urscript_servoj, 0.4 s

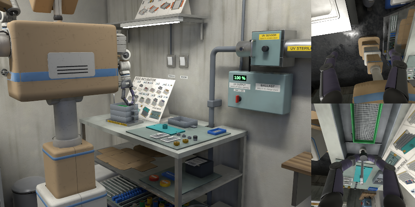R joints 95 1 111 91 66 15 -106, 321 -512 132, -19 -4 -98, 23 -97 -1, 16, tips 0 -15 145, 0 17 146. L joints 142 1 -129 82 -61 55 -103, 431 124 398, 1 0 -100, -1 -100 0, 126, tips 0 75 146, 0 -74 147. Torso joints 636. Base. Camera -1263 429 458, 80 -58 -18, -59 -81 -1
servoj([1.6662, 0.0163, 1.9315, 1.5900, 1.1581, 0.2622, -1.8444]) # right
rq_move(223) # right
set_thumb([0.000, -0.015, 0.145]) # right
set_index([0.000, 0.017, 0.146]) # right
servoj([2.4757, 0.0187, -2.2458, 1.4299, -1.0651, 0.9564, -1.7990]) # left
rq_move(0) # left
set_thumb([0.000, 0.075, 0.146]) # left
set_index([0.000, -0.074, 0.147]) # left
set_torso([0.636])
set_base([0.000, 0.000, 0.0000])

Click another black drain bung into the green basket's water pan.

servoj([1.6503, 0.0143, 1.9408, 1.5892, 1.1502, 0.2457, -1.8403]) # right
rq_move(252) # right
set_thumb([0.000, -0.002, 0.139]) # right
set_index([0.000, -0.005, 0.137]) # right
servoj([2.4748, 0.0169, -2.2464, 1.4279, -1.0653, 0.9581, -1.7988]) # left
set_base([0.000, 0.000, -0.0001])
